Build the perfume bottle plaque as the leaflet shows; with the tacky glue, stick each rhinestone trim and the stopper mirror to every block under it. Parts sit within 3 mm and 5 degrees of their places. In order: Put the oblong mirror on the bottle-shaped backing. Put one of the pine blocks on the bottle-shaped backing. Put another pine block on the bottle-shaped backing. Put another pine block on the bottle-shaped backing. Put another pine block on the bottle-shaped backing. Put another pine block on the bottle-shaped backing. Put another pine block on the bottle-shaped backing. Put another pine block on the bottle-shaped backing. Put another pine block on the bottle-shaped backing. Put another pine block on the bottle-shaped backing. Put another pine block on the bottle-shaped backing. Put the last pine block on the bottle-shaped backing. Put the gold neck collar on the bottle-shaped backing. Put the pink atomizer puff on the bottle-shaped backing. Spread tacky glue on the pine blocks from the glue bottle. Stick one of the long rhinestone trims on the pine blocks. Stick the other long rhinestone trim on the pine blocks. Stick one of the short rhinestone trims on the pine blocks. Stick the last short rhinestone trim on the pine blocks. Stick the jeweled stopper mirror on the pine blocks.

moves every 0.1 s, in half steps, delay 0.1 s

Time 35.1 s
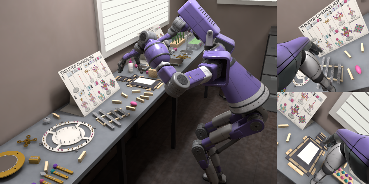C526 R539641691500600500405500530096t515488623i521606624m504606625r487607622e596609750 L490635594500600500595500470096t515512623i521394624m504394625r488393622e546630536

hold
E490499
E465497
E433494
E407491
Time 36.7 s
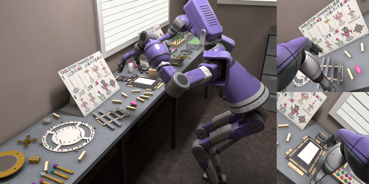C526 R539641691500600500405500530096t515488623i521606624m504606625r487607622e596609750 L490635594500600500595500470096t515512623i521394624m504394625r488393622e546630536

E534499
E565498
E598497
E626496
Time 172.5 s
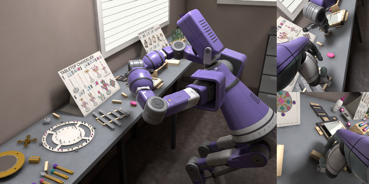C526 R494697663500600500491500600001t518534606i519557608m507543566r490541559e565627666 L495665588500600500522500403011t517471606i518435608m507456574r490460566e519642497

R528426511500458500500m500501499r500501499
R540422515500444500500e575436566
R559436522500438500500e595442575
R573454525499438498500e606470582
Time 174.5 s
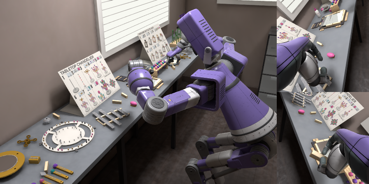C526 R557665685499600500403499478002t518534606i519557608m507544565r490542557e651634703 L495665588500600500522500403011t517471606i518435608m507456574r490460566e519642497

B520510510
R494502501 B533517515
B543522519
B550525523
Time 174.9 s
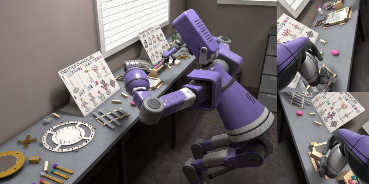C526 R542665684499600499403499475002t518534606i519557608m507544565r490542557e632634705 L484665584500600500526500403011t517471606i518435608m507456574r490460566e508642494

B550525523
B544522520
B534517516
B520510510
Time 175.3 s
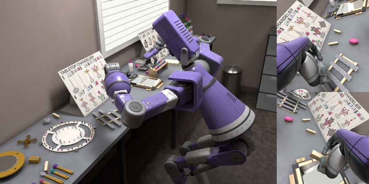C526 R511665680500600499405500468002t518534606i519557608m507544565r490542557e602634707 L460665577500600500532500405011t517471606i518435608m507456574r490460566e491642488

hold
hold
hold
hold
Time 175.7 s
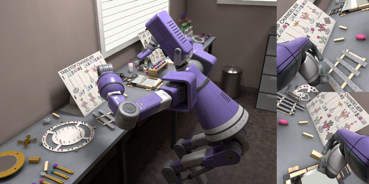C526 R508665679500600499406499467002t518534606i519557608m507544565r490542557e600634707 L457665576500600500533500406011t517471606i518435608m507456574r490460566e490642488

hold
hold
hold
R486514527500516496500 L484504472500490500500
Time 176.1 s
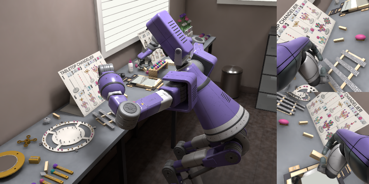C526 R508665679500600499406499467002t518534606i519557608m507544565r490542557e600634707 L457665576500600500533500406011t517471606i518435608m507456574r490460566e490642488

R472530556502532490500 L468510444500478500500
R463542574503542488500 L458514423500470500500
R458548587502550486500 L452518410500466500500
R456550593502554486500 L448518407500464500500
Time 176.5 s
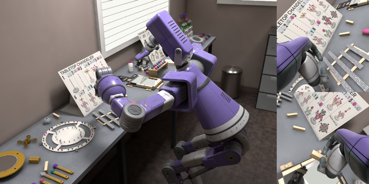C526 R501672691507600499401507491002t518534606i519557608m507544565r490542557e593634707 L450667563500600500549500413011t517471606i518435608m507456574r490460566e500641480

R455550591504554485500e446490499 L449516409500464500500
R456550588504552485500 L449516409500464500500
R458550587505550487500 L448518407498464501500
R466554572504544489500 L449516409498464501500
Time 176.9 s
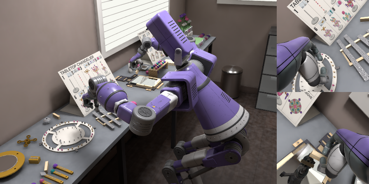C526 R491684713519598495408520534002t518534606i519557608m507544565r490542557e580633707 L437672540500600500573500431011t517471606i518435608m507456574r490460566e508640474

R475552554503534492500 L448516407498464501500
R487532528503520496500 L449516405500464500500
R495510509 L448516407500464500500
L449516409498464501500
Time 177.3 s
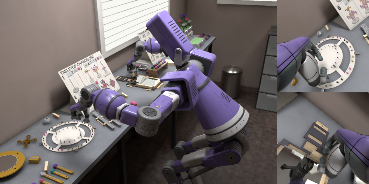C526 R488691720521597492416522549002t518534606i519557608m507544565r490542557e573635706 L426675519501600501589500454011t517471606i518435608m507456574r490460566e511639473

R500500500502500499500 L449516409498464501500
L449516409498464501500
L448518407498462501500
L448518407499464503500
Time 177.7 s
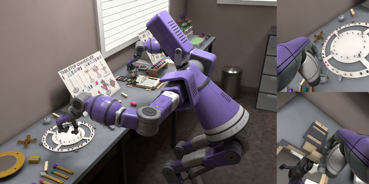C526 R488691720522597493416522550002t518534606i519557608m507544565r490542557e573635706 L415679499501600500598499480011t517471606i518435608m507456574r490460566e509640474

L447518410499464503500
L448522412498464501500
L452528414498464501500
L457536425498468501500
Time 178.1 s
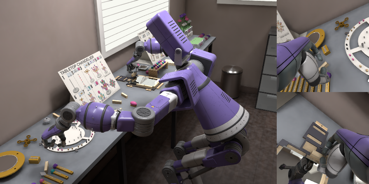C526 R488691720522597493416522549002t518534606i519557608m507544565r490542557e573635706 L404684479500600500600500507011t517471606i518435608m507456574r490460566e502643478

L467538445498474501500e469508519
L482524471498484501500
L494504492
hold
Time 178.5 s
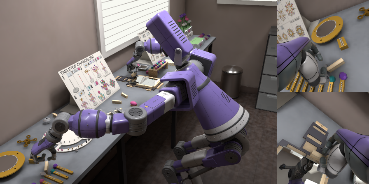C526 R488691720522597493416522549002t518534606i519557608m507544565r490542557e573635706 L400689471501600500598499519011t517471606i518435608m507456574r490460566e498644481

Rt501504498r500501500 L498500501
hold
R500502500
R499506503496500495500
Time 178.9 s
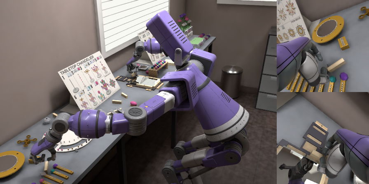C526 R488691720522597493416522549002t518534606i519557608m507544565r490543557e573635706 L400689471500600500598500519011t517471606i518435608m507456574r490460566e498644481

R499510503493502490500
R498512501492502488500
R498512501492502488500
R500514500493502490500
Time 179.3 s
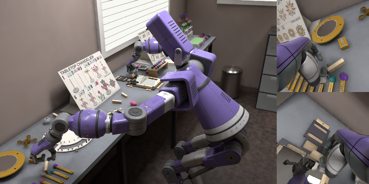C526 R488693720529595487419532549002t518534606i519557608m507544565r490543557e568635705 L400689471500600500598500519011t517471606i518435608m507456574r490460566e498644481

R500516500495500494500
R502514499498500496500
R504510498
R504510498
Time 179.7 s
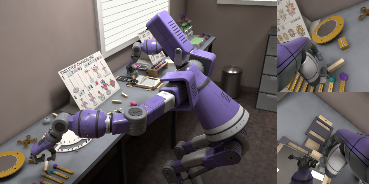C526 R488696720532593485420536548002t518534606i519557608m507544565r490543557e567636705 L400689471500600500598500519011t517471606i518435608m507456574r490460566e498644481

R502508499
R500506500
hold
R497502499
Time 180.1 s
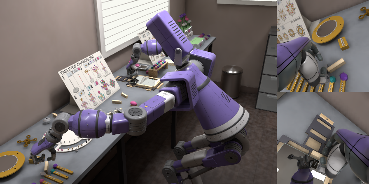C526 R489698720532593485420536549002t518534606i519557608m507544565r490543557e567637705 L400689471500600500598500519011t517471606i518435608m507456574r490460566e498644481

R496502497
R499502498496500502500
R500502500493500503500
R501502502492500506500
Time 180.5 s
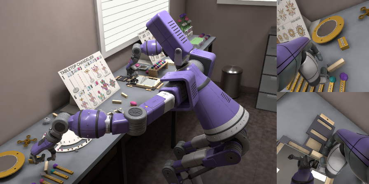C526 R488698720532593483420536548002t518534606i519557608m507544565r490543557e567637705 L400689471500600500598500519011t517471606i518435608m507456574r490460566e498644481

R501502502493500508500
R501500502498500510500
R501500502502500513500
R504500500505500515500e530498507
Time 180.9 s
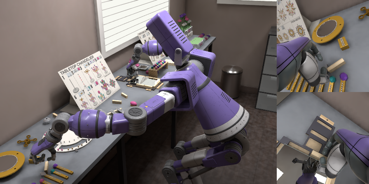C526 R488698720524595481417531547002t518534606i519557608m507544565r490543557e571638706 L400689471500600500598500519011t517471606i518435608m507456574r490460566e498644481

R506502499509502518500
R505500497510502522500
R505500497510500520500
R501500497506500513500
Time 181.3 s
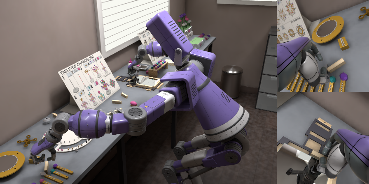C526 R489698720510599487414515549002t518534606i519557608m507544565r490543557e579639708 L400689471500600500598500519011t517471606i518435608m507456574r490460566e498644481

hold
R500500500
hold
hold
